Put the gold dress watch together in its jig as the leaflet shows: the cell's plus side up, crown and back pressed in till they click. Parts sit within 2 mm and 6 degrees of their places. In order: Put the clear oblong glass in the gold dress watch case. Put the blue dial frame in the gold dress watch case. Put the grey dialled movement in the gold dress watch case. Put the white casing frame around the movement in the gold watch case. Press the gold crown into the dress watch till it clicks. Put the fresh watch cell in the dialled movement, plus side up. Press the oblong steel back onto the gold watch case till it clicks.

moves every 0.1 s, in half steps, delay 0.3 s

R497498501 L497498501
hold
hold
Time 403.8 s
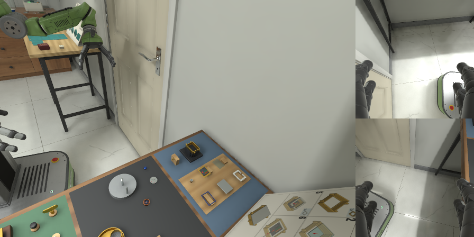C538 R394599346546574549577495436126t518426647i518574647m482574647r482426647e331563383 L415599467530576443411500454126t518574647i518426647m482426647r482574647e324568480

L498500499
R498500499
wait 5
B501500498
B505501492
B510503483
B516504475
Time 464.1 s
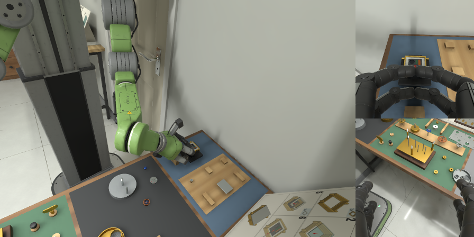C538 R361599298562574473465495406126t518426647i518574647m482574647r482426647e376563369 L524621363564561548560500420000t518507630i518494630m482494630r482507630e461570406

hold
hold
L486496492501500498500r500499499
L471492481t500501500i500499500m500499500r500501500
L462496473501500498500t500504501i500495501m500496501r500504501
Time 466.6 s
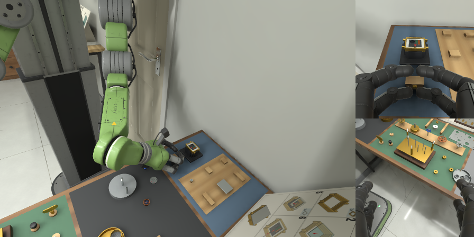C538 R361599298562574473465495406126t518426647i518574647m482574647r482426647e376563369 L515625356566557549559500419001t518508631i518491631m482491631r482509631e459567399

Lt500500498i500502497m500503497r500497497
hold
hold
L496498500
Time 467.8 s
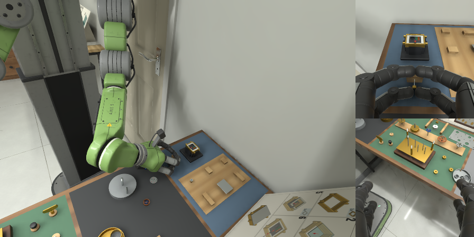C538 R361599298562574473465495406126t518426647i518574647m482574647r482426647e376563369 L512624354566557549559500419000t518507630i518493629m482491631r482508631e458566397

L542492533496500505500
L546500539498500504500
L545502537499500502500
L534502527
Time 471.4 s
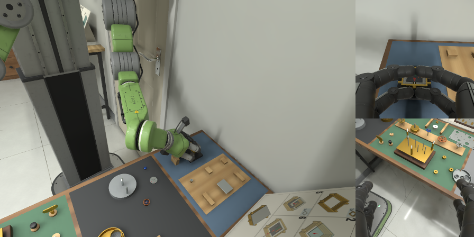C538 R361599298562574473465495406126t518426647i518574647m482574647r482426647e376563369 L528622367564560549560500420000t518507630i518493629m482491631r482508630e463570408

Lt500504501i500496501m500498500r500502500
Lt500506501i500494501m500496500r500504500
Lr500505500
hold
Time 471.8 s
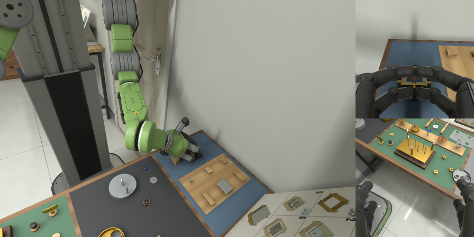C538 R361599298562574473465495406126t518426647i518574647m482574647r482426647e376563369 L528622366564560549560500420000t518507630i518493629m482491631r482508630e463570407

hold
hold
L498498504
L496494500
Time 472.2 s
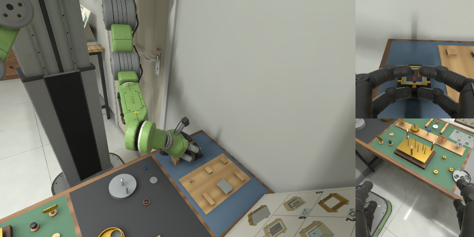C538 R361599298562574473465495406126t518426647i518574647m482574647r482426647e376563369 L528622366564560549560500420009t518513631i518488630m482488631r482513630e463570407

L493490497
L493486497
L494484498
L496490498
hold
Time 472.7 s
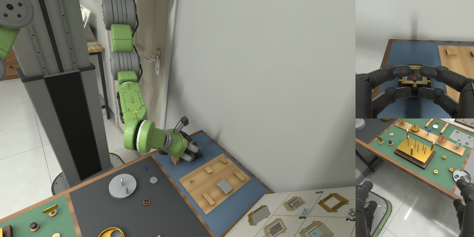C538 R361599298562574473465495406126t518426647i518574647m482574647r482426647e376563369 L527621366564560549560500420010t518513631i518487631m482487631r482513630e462570407

hold
hold
hold
L500494494489492495500t500499500i500501500m500501500r500499500
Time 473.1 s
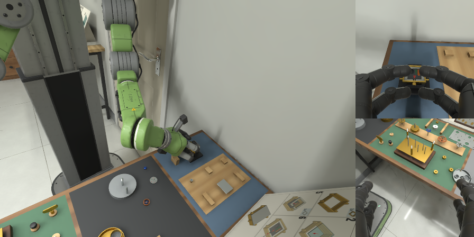C538 R361599298562574473465495406126t518426647i518574647m482574647r482426647e376563369 L526619365564560549560500420010t518513631i518487631m482487631r482513630e462570407

L500490485477484488500
L501492483462474482500
L499494487448464478500
L498498490442458478500
L495500491440456477500
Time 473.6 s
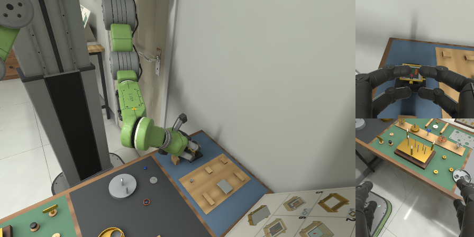C538 R361599298562574473465495406126t518426647i518574647m482574647r482426647e376563369 L526618363564561547565491424009t518512631i518488630m482488631r482513630e462569406

L495502491441454480500
L495504491441452481500
L495506491442450482500
L496508490443448485500
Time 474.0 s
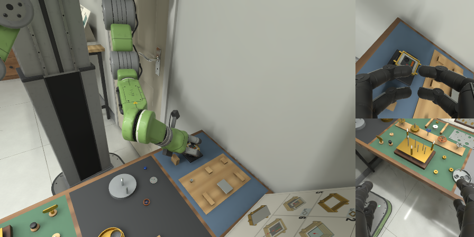C538 R361599298562574473465495406126t518426647i518574647m482574647r482426647e376563369 L526618360561569539578453459008t518512631i518488630m482488631r482512630e462570408

L496508490443448487500
L497506488443448487500
L495506487444446489500
L495506487445444492500
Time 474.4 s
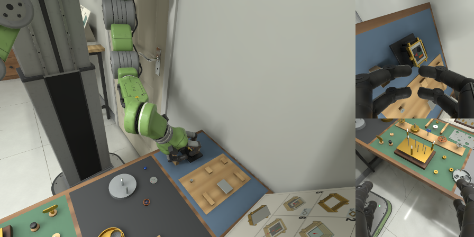C538 R361599298562574473465495406126t518426647i518574647m482574647r482426647e376563369 L525619357558576530576436515008t518512631i518488630m482488631r482512630e462570411

L498506484446444494500
L499506482446444494500
L499504482447442497500
L499502482448442500500
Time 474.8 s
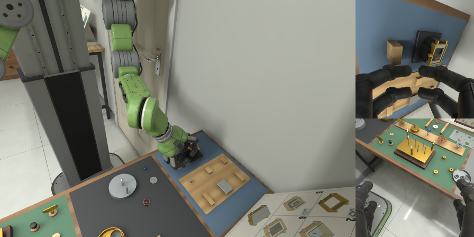C538 R361599298562574473465495406126t518426647i518574647m482574647r482426647e376563369 L523621353555582519553449568008t518512631i518488630m482488631r482512630e461571413

L499500482447442502500
L501500483449440502500
L503500482450440505500
L505498483451440508500
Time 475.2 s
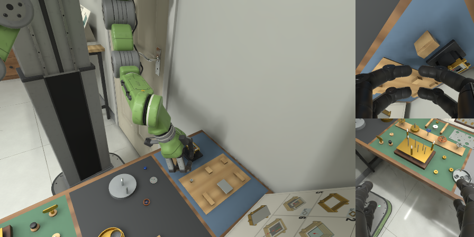C538 R361599298562574473465495406126t518426647i518574647m482574647r482426647e376563369 L523623348550586508514482597008t518512631i518488630m482488631r482512630e462571414

L505496483450440509500
L507496483452440510500
L508496486453438513500
L508496486454438515500
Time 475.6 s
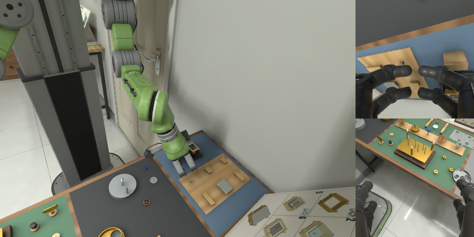C538 R361599298562574473465495406126t518426647i518574647m482574647r482426647e376563369 L524623343546589497468519593008t518512631i518488630m482488631r482512630e462571415

L509496489455438518500
L511496489455440520500
L513498490457438521500
L512498492458438523500
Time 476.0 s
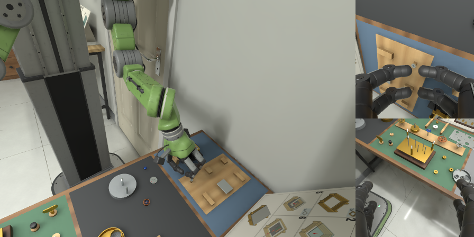C538 R361599298562574473465495406126t518426647i518574647m482574647r482426647e376563369 L525622339541590486428542556008t518512631i518488630m482488631r482512630e463571416

L511498494459440526500
L511500494459440526500
L513506495462440528500
L512508497464444528500
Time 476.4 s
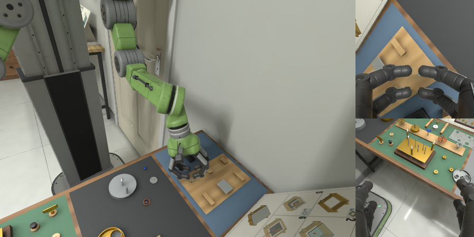C538 R361599298562574473465495406126t518426647i518574647m482574647r482426647e376563369 L528622336536590474407537502008t518512631i518488630m482488631r482512630e464571417

L509510495471458522500
L507514494480472516500
L503508497491484507500
hold
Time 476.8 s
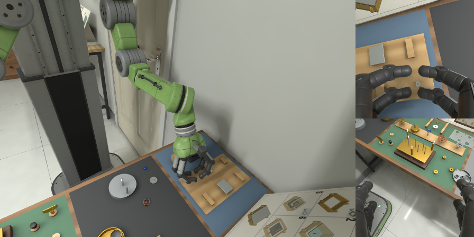C538 R361599298562574473465495406126t518426647i518574647m482574647r482426647e376563369 L530623334531588463413511453008t518512631i518488630m482488631r482512630e465571419

L497498501500500500500
L499498502
hold
hold
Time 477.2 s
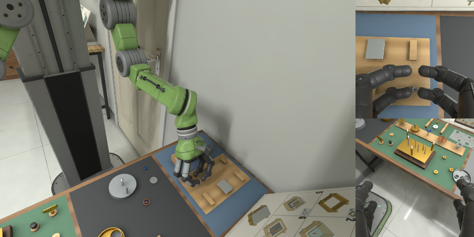C538 R361599298562574473465495406126t518426647i518574647m482574647r482426647e376563369 L531625333530587460420500440008t518512631i518488630m482488631r482512630e466571420

L499510502
L499520502
L499516502
L499508502
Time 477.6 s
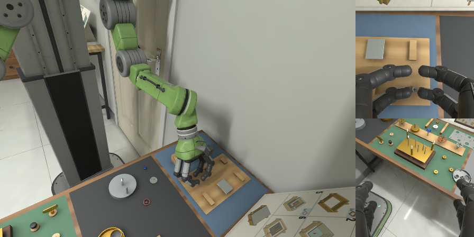C538 R361599298562574473465495406126t518426647i518574647m482574647r482426647e376563369 L531625333530587460420500441008t518512631i518488630m482488631r482512630e466571419

hold
L499500502
Lt500497500i500503500m500503500r500498500
Lt500495500i500505500m500505500r500495500
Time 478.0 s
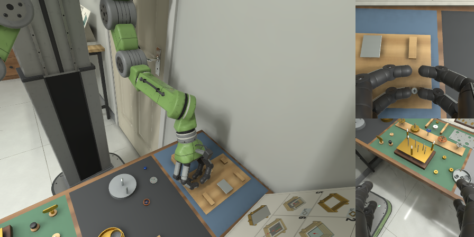C538 R361599298562574473465495406126t518426647i518574647m482574647r482426647e376563369 L531628333530587460420500441008t518512631i518488630m482488631r482512630e466572419

Lt500495500i500505500m500505500
Lt500496500i500505500m500505500r500495500
Lt500501500i500501500m500502499r500498499
Lt500499498i500503498m500505496r500495497
Li500504497m500506496r500494496
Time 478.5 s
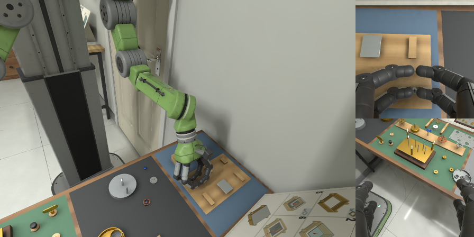C538 R361599298562574473465495406126t518426647i518574647m482574647r482426647e376563369 L531628333530587460420500441000t518508631i518492631m482490632r482510631e466572419

Lt500498498r500494496
Lt500499499i500501499m500504497r500496497
hold
L501494503
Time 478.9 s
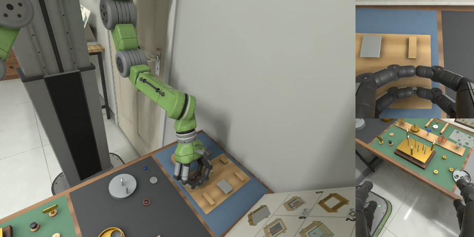C538 R361599298562574473465495406126t518426647i518574647m482574647r482426647e376563369 L531628333530587460420500441000t518507630i518494630m482491631r482510631e466572419

L500488504r500496498
L499476513
L501466524501496503500
L503468540503484508500
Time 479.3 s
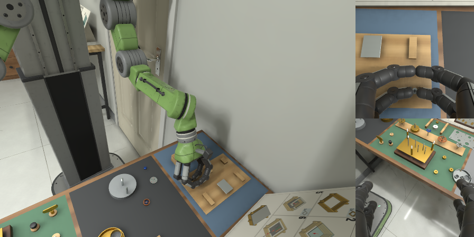C538 R361599298562574473465495406126t518426647i518574647m482574647r482426647e376563369 L531628333530587460420500441000t518507630i518494630m482490631r482511631e466572419

L505472550505474513500
L506480552508470517500
L506488552509468515500
L506492552509466515500
